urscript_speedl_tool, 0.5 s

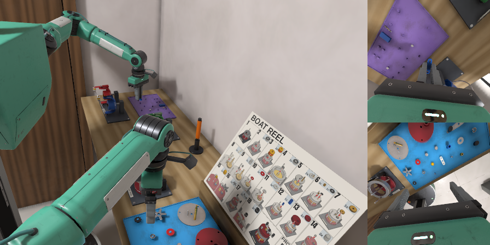R -43 537 507, 0 100 0, 6 0 -100, 110. L -193 628 1311, 0 100 1, -54 1 -84, 11. Base. Camera 1536, 4 50 86, 100 -8 0

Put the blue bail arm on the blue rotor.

speedl(in_tool([0.000, 0.000, 0.000, 0.00, 0.00, 0.00]), a=5) # right
rq_move(0) # right
speedl(in_tool([-0.146, 0.134, -0.090, -0.08, 0.06, -1.10]), a=5) # left
rq_move(255) # left
set_base([0.000, 0.000, 0.000])
